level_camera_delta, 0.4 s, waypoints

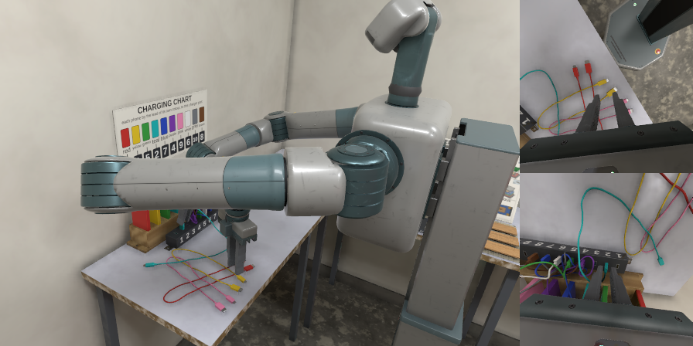R -223 648 1024, -26 95 15, -50 0 -87, 18. L -32 660 808, 0 100 1, 57 1 -82, 30. Base. Camera 733, 2 41 91, 100 -6 0

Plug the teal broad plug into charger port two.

R562422479500500500506 L508503513500500500500 B500500500
